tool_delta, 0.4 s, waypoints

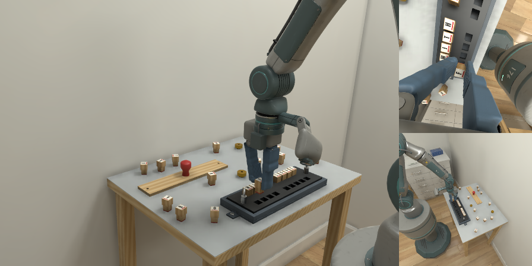R 167 418 818, 2 100 -1, 65 -2 -76, 19. Camera 494, 1 34 94, 100 -2 0

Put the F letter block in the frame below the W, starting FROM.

R495501517500499498481
